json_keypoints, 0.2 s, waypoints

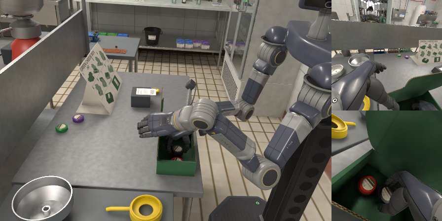R 499 17 38, 0 0 -100, 100 -5 0, 52, tips 15 11 125, 21 78 126, 4 78 125, -12 73 122, -27 75 109. L 596 196 296, 1 -67 -75, -100 -1 0, 96, tips 15 12 123, 21 -106 124, 4 -106 125, -12 -107 121, -28 -104 102. Base. Camera 628 972 840, -6 -85 -53, -100 3 6
{"right": {"points": [499.4, 16.9, 157.8, 463.0, 18.9, 38.0, 534.9, 15.1, 37.7], "thumb": [15.4, 11.4, 124.7], "index": [21.2, 78.4, 125.5], "middle": [3.9, 78.4, 125.1], "ring": [-12.1, 72.8, 121.8], "little": [-27.3, 74.9, 109.1]}, "left": {"points": [594.8, 275.7, 385.4, 537.7, 195.3, 295.7, 653.7, 196.4, 295.8], "thumb": [14.9, 12.5, 122.9], "index": [20.7, -105.9, 124.1], "middle": [3.9, -106.2, 125.1], "ring": [-12.3, -107.0, 121.5], "little": [-28.1, -104.4, 102.2]}, "base": [0.0, 0.0, 0.000]}

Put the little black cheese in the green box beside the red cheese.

{"right": {"points": [498.6, 17.2, 144.1, 469.9, 18.8, 24.2, 526.7, 15.8, 24.1], "thumb": [15.6, 20.7, 124.2], "index": [20.9, 72.6, 124.1], "middle": [4.1, 75.1, 124.6], "ring": [-12.2, 72.7, 121.8], "little": [-27.4, 74.7, 109.1]}, "left": {"points": [594.7, 275.7, 385.4, 537.7, 195.4, 295.7, 653.6, 196.5, 295.8], "thumb": [14.6, 12.0, 123.2], "index": [20.2, -105.6, 124.0], "middle": [4.6, -106.5, 124.9], "ring": [-12.3, -106.9, 121.5], "little": [-28.2, -104.4, 102.2]}, "base": [0.0, -0.2, 0.000]}
